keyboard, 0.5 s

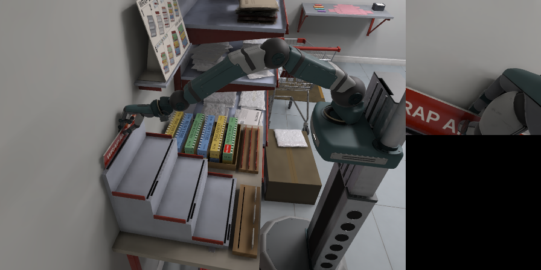R -295 615 806, -56 77 -30, -83 -50 26, 0, tips 17 38 123, 17 54 126, 6 45 63. Base. Camera 1845, 0 62 78, 100 1 0

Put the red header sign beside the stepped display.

> z6 thumb -2 -10 1
